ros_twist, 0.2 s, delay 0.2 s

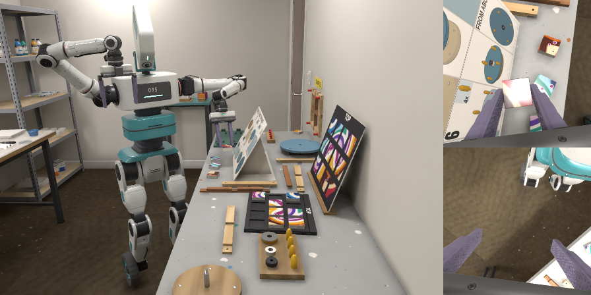R 307 -211 368, 0 0 -100, 0 100 0, 128. L 432 259 113, 41 -13 -90, -28 -96 1, 50. Base. Camera 1847 -608 633, -82 49 -31, 52 85 -4

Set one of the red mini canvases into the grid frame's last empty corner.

right_twist: {linear: {x: 0.000, y: 0.000, z: 0.000}, angular: {x: 0.00, y: 0.00, z: 0.00}}
right_gripper: {position: 0.128}
left_twist: {linear: {x: 0.000, y: 0.000, z: 0.000}, angular: {x: 0.00, y: 0.00, z: 0.00}}
left_gripper: {position: 0.045}
cmd_vel: {linear: {x: 0.020, y: 0.000}, angular: {z: -0.04}}
